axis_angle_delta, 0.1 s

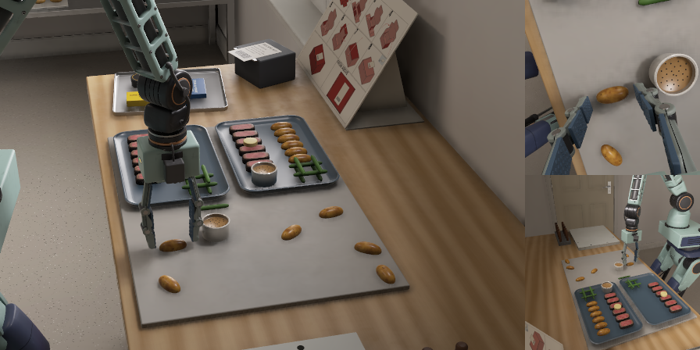R 361 111 43, -1 1 -100, 97 23 0, 64. Base. Camera 410 -1186 894, 7 87 -50, 100 -8 0

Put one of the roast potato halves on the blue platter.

position: 0.0 0.0 -1.0; rotation: -0.69 -0.72 0.00 0.5
base: 0.0 0.0 0.0
